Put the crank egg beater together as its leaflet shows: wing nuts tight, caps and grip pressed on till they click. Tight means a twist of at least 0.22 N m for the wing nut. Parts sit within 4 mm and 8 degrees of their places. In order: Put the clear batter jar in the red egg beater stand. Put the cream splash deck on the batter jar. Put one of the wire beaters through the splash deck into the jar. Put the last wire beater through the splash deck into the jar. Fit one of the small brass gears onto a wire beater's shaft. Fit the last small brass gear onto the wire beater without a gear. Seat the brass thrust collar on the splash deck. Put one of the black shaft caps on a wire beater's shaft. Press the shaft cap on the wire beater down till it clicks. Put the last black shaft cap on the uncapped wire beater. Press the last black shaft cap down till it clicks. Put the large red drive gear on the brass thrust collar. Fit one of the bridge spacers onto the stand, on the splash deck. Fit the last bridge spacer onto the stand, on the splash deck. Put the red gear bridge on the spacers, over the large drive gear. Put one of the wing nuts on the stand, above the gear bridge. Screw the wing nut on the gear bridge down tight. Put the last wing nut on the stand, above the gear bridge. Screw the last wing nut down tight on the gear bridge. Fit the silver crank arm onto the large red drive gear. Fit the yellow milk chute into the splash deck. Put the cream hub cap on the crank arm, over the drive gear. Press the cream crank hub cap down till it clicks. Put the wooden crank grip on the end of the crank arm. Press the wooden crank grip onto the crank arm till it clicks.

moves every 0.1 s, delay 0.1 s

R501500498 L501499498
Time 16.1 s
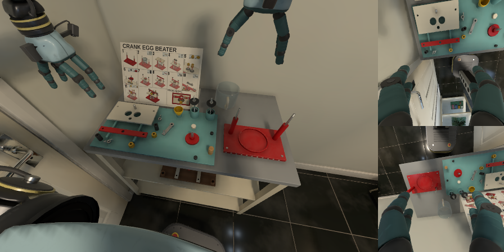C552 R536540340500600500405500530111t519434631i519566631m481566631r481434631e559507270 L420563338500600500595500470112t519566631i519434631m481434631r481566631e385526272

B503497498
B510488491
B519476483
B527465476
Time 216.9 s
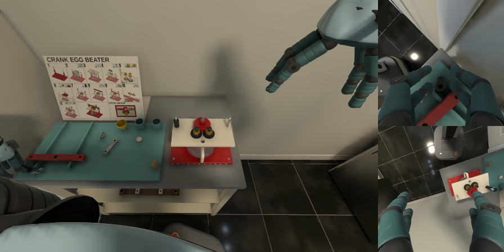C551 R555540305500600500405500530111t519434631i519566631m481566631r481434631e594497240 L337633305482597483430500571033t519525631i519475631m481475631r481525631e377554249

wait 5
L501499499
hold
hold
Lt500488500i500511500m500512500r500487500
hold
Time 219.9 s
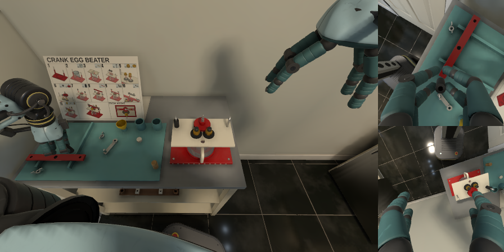C551 R555540305500600500405500530111t519434631i519566631m481566631r481434631e594497240 L391612316477597489452499588003t519510629i519491628m481484631r481515631e377552249

L584479513500513499500
L584479513500513499500
L583479514499513499500
L583479514499513499500
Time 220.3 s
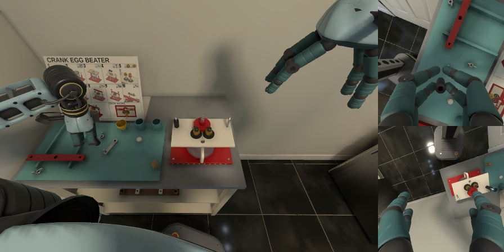C551 R555541305500600500405500530111t519434631i519566631m481566631r481434631e594497240 L416605321476597492465499594003t519510629i519491628m481484631r481515631e378552265

L584479513500512499500
L584479513500512499500
L584479513500513499500e550487570
L584479513500513499500
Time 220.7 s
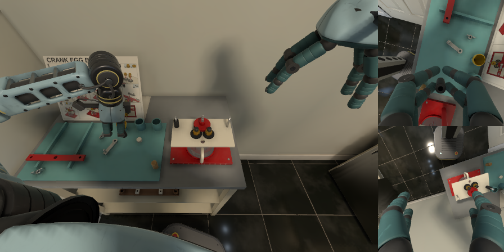C551 R555541305500600500405500530111t519434631i519566631m481566631r481434631e594497240 L441599326475597495478499597003t519510629i519491628m481484631r481515631e387550288

L584479513500513499500
L584479513500513499500e568477551
L584479512500513499500e572470542
L584479513501513499500e574467533
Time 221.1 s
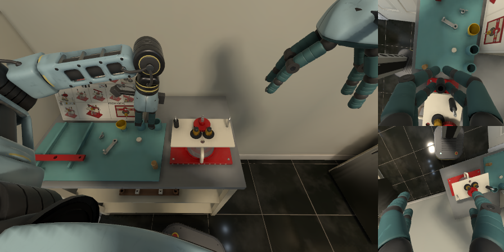C552 R555540305500600500405500530111t519434631i519566631m481566631r481434631e593497240 L467593330475597498491500600003t519510629i519491628m481484631r481515631e405545307

L584479513501513499500e577466524
L583479513501513499500e580471517
L583479513501513499500e581477510
L583479513501512498500e582484504
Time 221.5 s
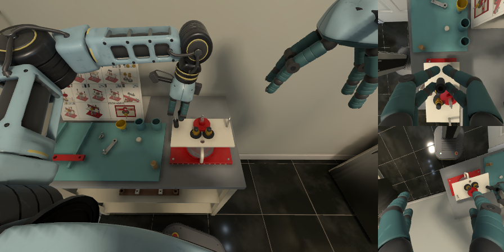C552 R554540305500600500405500530111t519434631i519566631m481566631r481434631e593497240 L492586335475597501505500600003t519510629i519491628m481484631r481515631e428535317

L583480514501512498500
L583482513501513498500
L577492512501512499500
L565508509501511499500
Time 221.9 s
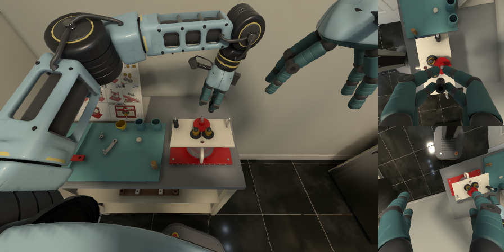C552 R554541305500600500405500530111t519434631i519566631m481566631r481434631e593497239 L518580340476597504518501598003t519510629i519491628m481484631r481515631e454531317

L547521506
L527527503502505498500
L512523501
L504515501
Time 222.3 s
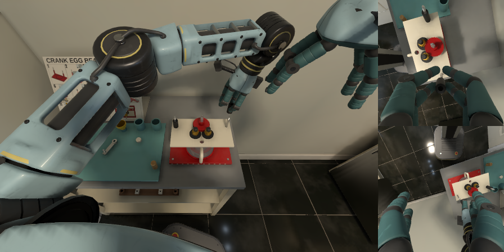C551 R554541305500600500405500530111t519434631i519566631m481566631r481434631e593497240 L532586342476597506526501597003t519510629i519491628m481484631r481515631e472534313

hold
L500502499
hold
L499500499500500500500
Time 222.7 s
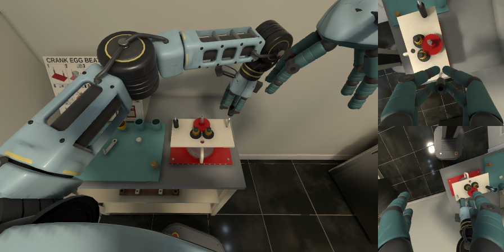C552 R554541305500600500405500530111t519434631i519566631m481566631r481434631e593497239 L533589343477597507526499596003t519510629i519491628m481484631r481515631e473536313

hold
hold
hold
L499504498500500501500
L500508497
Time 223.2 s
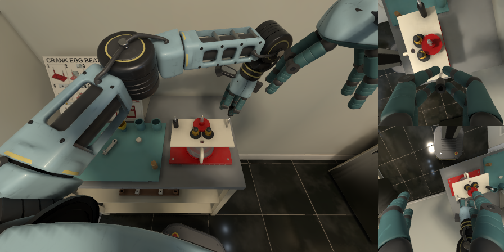C552 R554541305500600500405500530111t519434631i519566631m481566631r481434631e593497239 L533589343477597507526500596003t519510629i519491628m481484631r481515631e473536313

L500511497501500502500
L500512498
L499516499
L499520499500500500500
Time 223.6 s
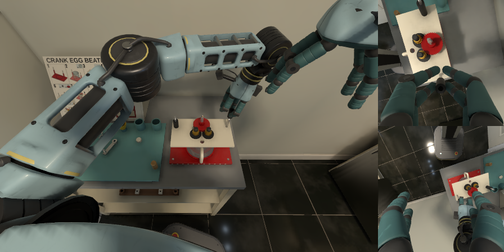C552 R554541305500600500405500530111t519434631i519566631m481566631r481434631e593497240 L533592342476597507526500596003t519510629i519491628m481484631r481515631e474537313

L499524499
L499526499
L499527499
L499526499
